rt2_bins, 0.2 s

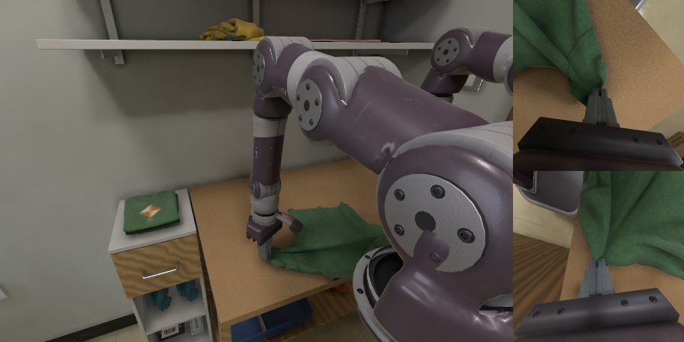R 380 -218 821, 0 1 -100, 87 49 1, 4. L 444 192 808, -1 -1 -100, -48 88 0, 3. Base. Camera -11 380 1322, 84 -30 -46, -34 -94 0

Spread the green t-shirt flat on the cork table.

0 124 126 124 127 128 125 255 127 129 128 128 128 132 254 128 128 128
